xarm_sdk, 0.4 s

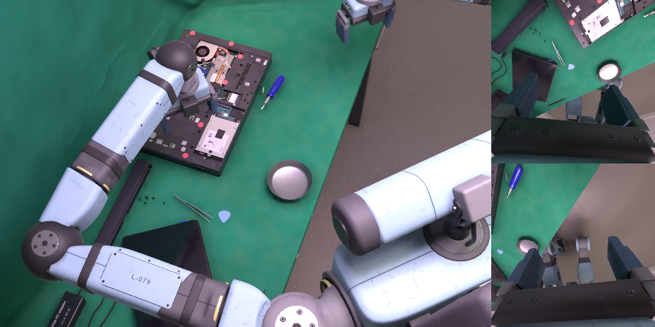R 620 -162 1034, 0 0 -100, 0 -100 0, 94. L 571 272 1040, 0 0 -100, 0 -100 0, 94. Camera -217 434 2236, 46 -16 -87, -41 -91 -4
right.set_servo_cartesian([619.5, -162.3, 1033.6, 180.0, 0.0, 0.0])
right.set_gripper_position(850)
left.set_servo_cartesian([570.8, 272.2, 1040.0, 180.0, 0.0, 0.1])
left.set_gripper_position(850)

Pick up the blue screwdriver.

right.set_servo_cartesian([627.3, -149.4, 1019.6, 180.0, 0.0, -4.0])
right.set_gripper_position(435)
left.set_servo_cartesian([573.7, 267.4, 1037.0, 178.2, 1.0, -8.5])
left.set_gripper_position(435)
